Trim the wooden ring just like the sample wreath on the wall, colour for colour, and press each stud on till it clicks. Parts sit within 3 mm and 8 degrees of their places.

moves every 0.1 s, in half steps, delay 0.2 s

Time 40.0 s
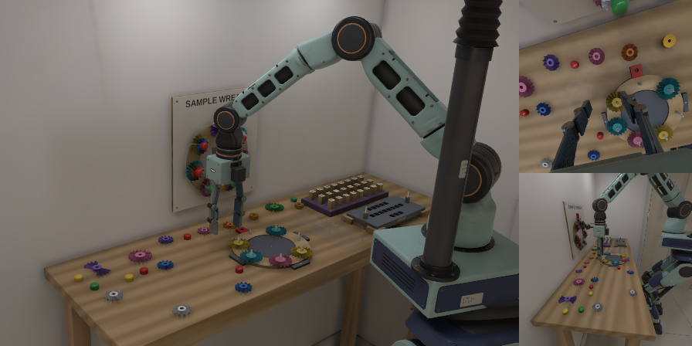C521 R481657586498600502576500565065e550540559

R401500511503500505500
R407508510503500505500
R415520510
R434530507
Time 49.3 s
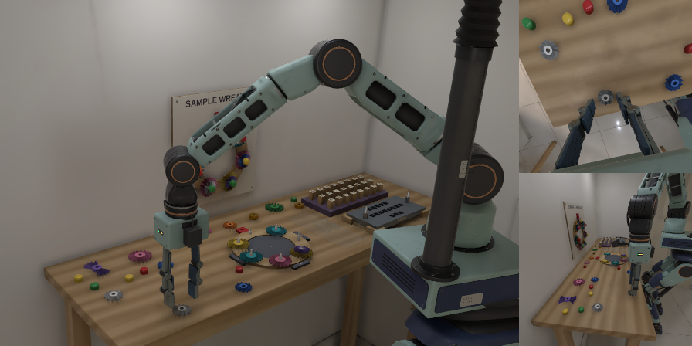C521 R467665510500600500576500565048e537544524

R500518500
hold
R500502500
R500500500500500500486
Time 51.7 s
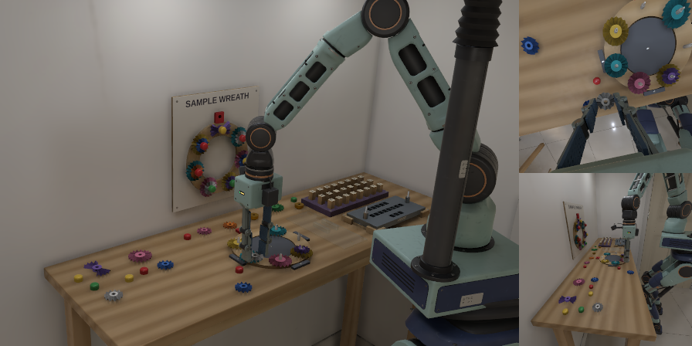C521 R509657553499600500576501565037e568519546

R541512542e516498515
R524508524e507500509
R510504512e501500504
Re500500502
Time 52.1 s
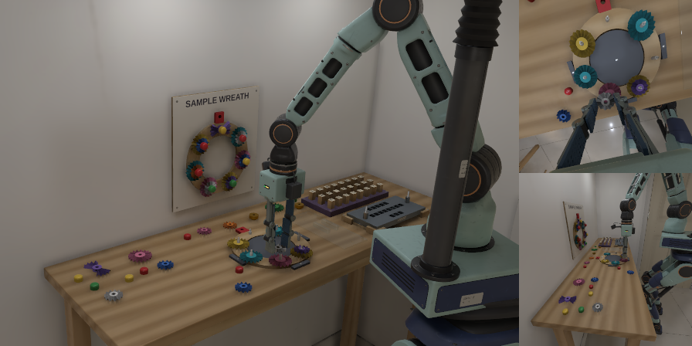C521 R521658564500600500576500565037e572518550

R500500500
hold
R500502500
R498508500
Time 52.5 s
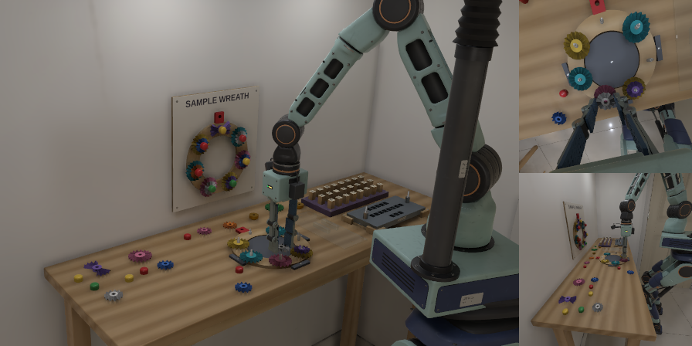C521 R522659565500600500576500565037e572518550

R498514500
R500516500
R500518500
R500520500
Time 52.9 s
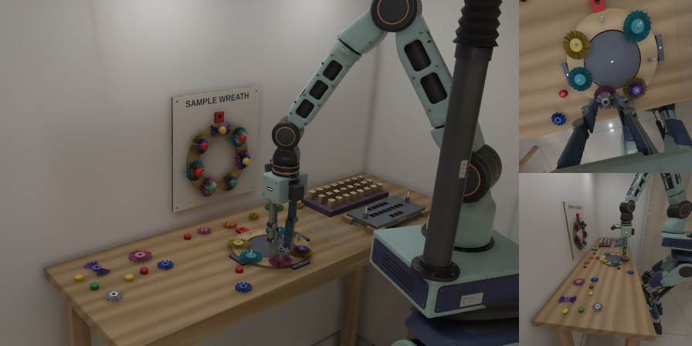C521 R521661565500600500576500565037e570519551

R500520500
R502512500
R500506500
hold
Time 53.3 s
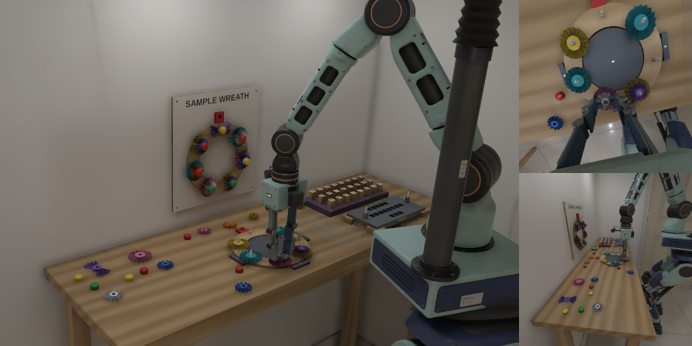C521 R522665564500600500576500565037e568521552

hold
hold
R500500500500500500510
hold
hold
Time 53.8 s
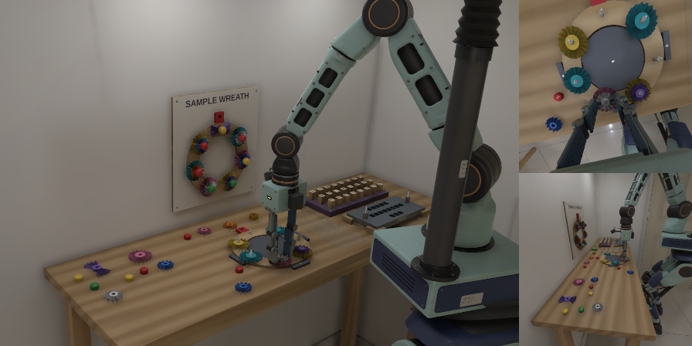C521 R521665565500600500576500565037e567521552

hold
R500496500
R500484500
R500470502
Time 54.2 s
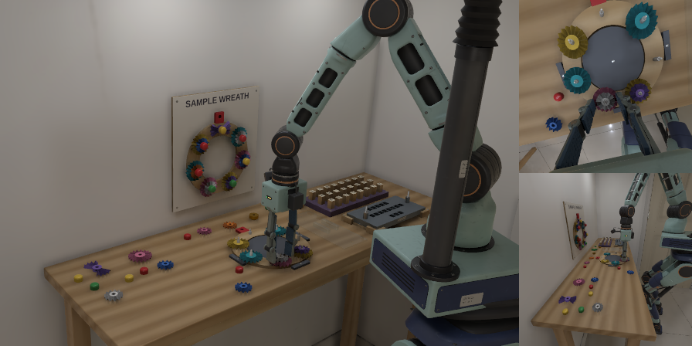C521 R521665565500600500576500565048e567521552

R491466517502500502500
R478470535
R461480558504498503500
R448488576504500503500
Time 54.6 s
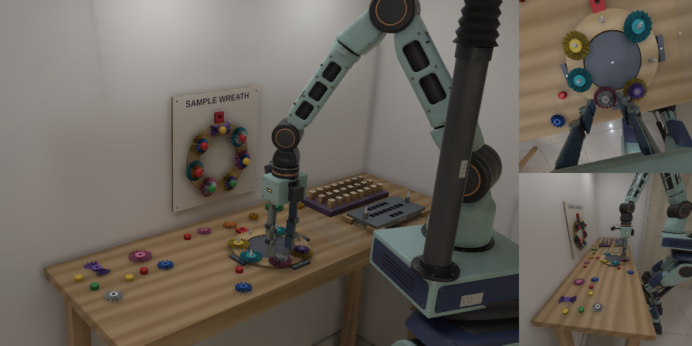C521 R520659567499600501576500565048e571519551

R445494584504500503503
R445500586505500505500
R445502586505500505500
R445500586505500505500
